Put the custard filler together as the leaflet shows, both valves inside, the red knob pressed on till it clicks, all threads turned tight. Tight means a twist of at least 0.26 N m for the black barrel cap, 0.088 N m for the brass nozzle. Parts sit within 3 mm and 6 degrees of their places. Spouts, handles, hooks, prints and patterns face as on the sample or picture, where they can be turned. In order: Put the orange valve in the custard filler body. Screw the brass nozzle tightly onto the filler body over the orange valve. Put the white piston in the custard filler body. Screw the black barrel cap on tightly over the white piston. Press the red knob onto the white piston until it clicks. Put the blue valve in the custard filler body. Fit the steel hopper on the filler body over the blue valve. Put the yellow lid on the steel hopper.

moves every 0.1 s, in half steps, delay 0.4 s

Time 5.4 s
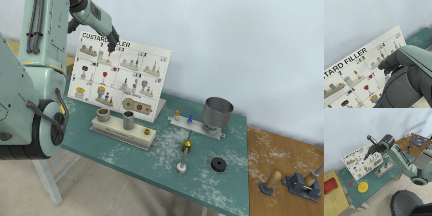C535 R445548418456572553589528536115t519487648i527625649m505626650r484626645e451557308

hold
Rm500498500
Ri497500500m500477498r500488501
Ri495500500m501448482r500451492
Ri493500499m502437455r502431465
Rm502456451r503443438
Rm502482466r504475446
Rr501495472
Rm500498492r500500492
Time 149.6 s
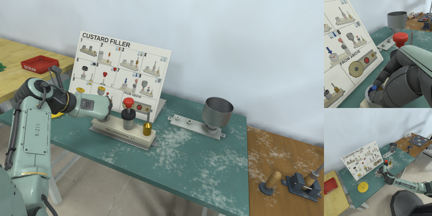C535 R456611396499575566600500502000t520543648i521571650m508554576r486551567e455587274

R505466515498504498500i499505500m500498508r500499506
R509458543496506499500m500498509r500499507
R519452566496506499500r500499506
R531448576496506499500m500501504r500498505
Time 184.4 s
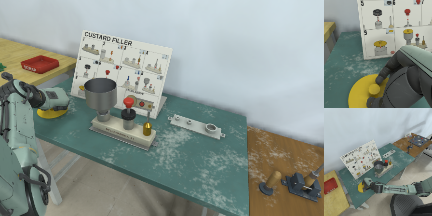C535 R397626414459582539569500572017t519531648i520582650m508552590r487548580e445585292

R500502500t500503500i501496500
Ri500501500
Rt500501500i500498499m500500499
Rt500502500i500496499m500500496r500500497
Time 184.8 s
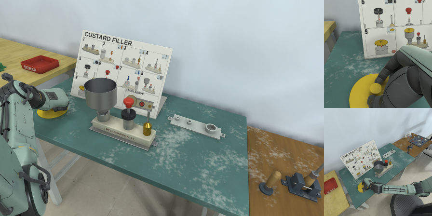C535 R397626414459582540569500572012t520534648i520578650m508552590r487548580e445585292

Rt500502499r500500496
Rt500504499i500496499m500500496
R500496500500502500500m500500496r500500496
R500484500m500500496
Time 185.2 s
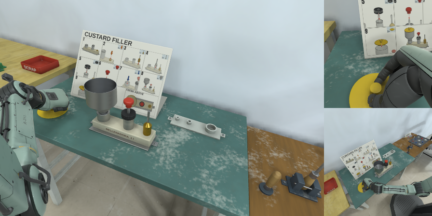C535 R397627414459582539569500572009t520536648i521576650m508553589r487548580e445585292

R502470500500502500500m500500496r500501497
R506452497500506498500
R510434496500510498500t501504499i501496499m500500498r500501498
R521422494500512500500t501505499i501495499m500500498r500501498
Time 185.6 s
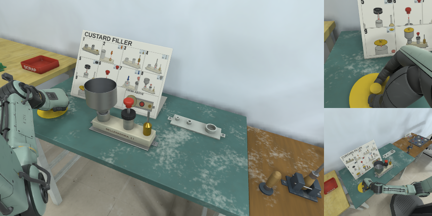C535 R397625414459582540570500571008t519536648i521574649m508553583r487548574e444585292

R531412491500514500500t501507499i501494499m500501497r500501497
R541410489500514500500t501508498i501493498
R545410488500514500500t501509498i501492498m500501498r500501498
R549412488500516498500i501490497m500500498
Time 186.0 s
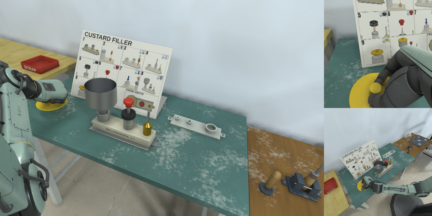C535 R399614413462583542574500567008t519537648i521574649m508553580r487550572e444585293

R553414487500516498500r500501499
R556418484500516498500t501510497
R562422483500516498500
R570432480500516498500
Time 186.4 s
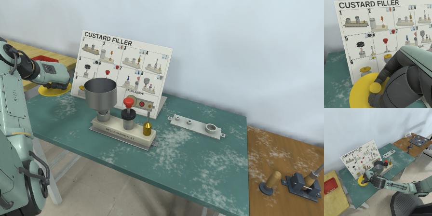C535 R408594411467582546581500559007t519537648i521574650m508554577r487551569e443584294

R579444476498518500500
R587462473498518500500
R593478472500518500500
R592494470500516500500
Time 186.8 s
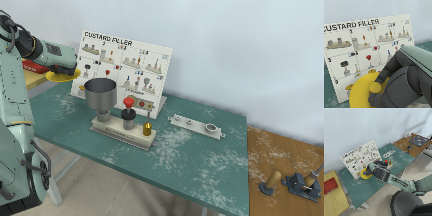C535 R424575407474583550588499548006t519538648i521573649m508554576r487552568e443583299

R588504471500514500500
R575512475500514500500
R555516480500512500500
R533520488500508500500
